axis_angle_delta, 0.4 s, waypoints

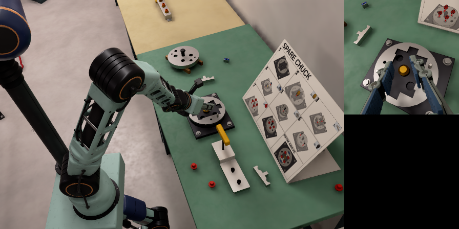R 420 367 78, 44 52 -73, 76 -66 -1, 36. Base. Camera 353 -500 1015, -5 66 -75, 99 -6 -12

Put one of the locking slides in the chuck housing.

position: 2.8 -3.2 5.0; rotation: -0.04 -0.35 0.93 0.6; gripper: 5.1
